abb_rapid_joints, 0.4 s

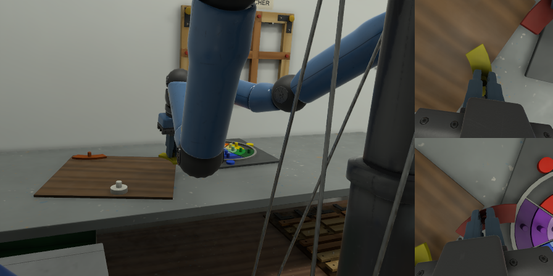R joints -26 47 50 2 -73 -7, 701 98 81, 33 21 -92, 53 -85 0, 10. L joints -7 18 101 -3 -107 13, 563 163 78, 21 2 -98, 11 -99 0, 10. Torso joints 676. Base. Camera -470 450 409, 90 -35 -26, -35 -94 4
T_ROB_R: MoveAbsJ [-26.0,46.6,49.8,2.4,-73.4,-6.5], vmax, fine, tool0;
T_ROB_R: g_MoveTo 10.1;
T_ROB_L: MoveAbsJ [-7.5,17.7,101.3,-2.9,-107.2,12.9], vmax, fine, tool0;
T_ROB_L: g_MoveTo 10.3;
Set_torso [675.8];
Set_base [0.0,0.0,0.0];

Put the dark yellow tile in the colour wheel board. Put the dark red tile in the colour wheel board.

T_ROB_R: MoveAbsJ [-26.0,46.6,49.7,2.5,-73.4,-6.6], vmax, fine, tool0;
T_ROB_R: g_MoveTo 0.3;
T_ROB_L: MoveAbsJ [-7.5,17.7,101.2,-2.9,-107.3,12.9], vmax, fine, tool0;
T_ROB_L: g_MoveTo 0.0;
Set_base [53.9,-54.5,0.0];
